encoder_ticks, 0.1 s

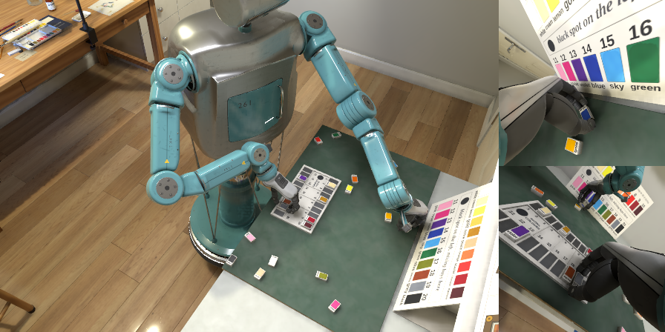R joints 56 32 -89 125 14 -78 68, 373 -36 32, 1 0 -100, 89 45 1, 34, tips 15 22 125, 21 70 126, 5 71 125. L joints 71 2 -58 27 15 -88 106, 637 252 24, 0 0 -100, -17 -99 0, 33, tips 16 -23 124, 21 -71 125, 4 -71 126. Torso joints 295. Base. Camera 964 -546 1102, -56 35 -75, 53 85 1
2681,2410,1039,3468,2211,1165,2819,34,15,22,125,21,70,126,5,71,125,2856,2074,1383,2357,2224,1049,3253,33,16,-23,124,21,-71,125,4,-71,126,295,0,0,2048

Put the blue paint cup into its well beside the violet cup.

2692,2411,1050,3486,2229,1146,2816,41,15,18,125,21,75,126,5,75,125,2856,2074,1383,2357,2224,1049,3253,26,16,-31,123,21,-66,124,4,-68,125,295,0,0,2048
